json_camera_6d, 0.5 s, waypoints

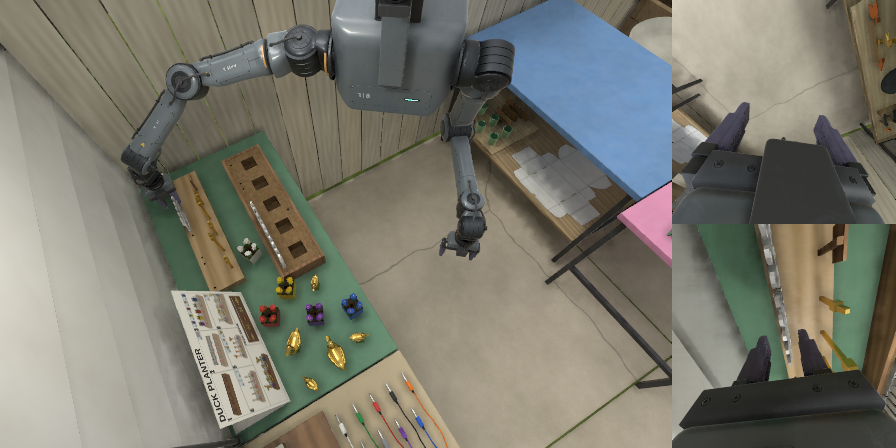R -614 -83 1406, 6 46 88, 87 -46 18, 40. L 433 106 1359, 6 46 88, -98 -14 14, 94. Base. Camera 2117, -6 -46 -89
{"right": {"position": [-0.614, -0.083, 1.406], "rotation": [-0.493, -0.755, 0.432, 0.868, -0.464, 0.180], "gripper": 0.040}, "left": {"position": [0.433, 0.106, 1.359], "rotation": [-0.188, 0.875, -0.445, -0.980, -0.140, 0.139], "gripper": 0.094}, "base": [0.000, 0.000, 0.000]}

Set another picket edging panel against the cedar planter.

{"right": {"position": [-0.609, -0.056, 1.444], "rotation": [-0.484, -0.762, 0.429, 0.872, -0.457, 0.172], "gripper": 0.040}, "left": {"position": [0.432, 0.106, 1.359], "rotation": [-0.188, 0.875, -0.445, -0.980, -0.141, 0.138], "gripper": 0.094}, "base": [0.000, 0.000, 0.000]}
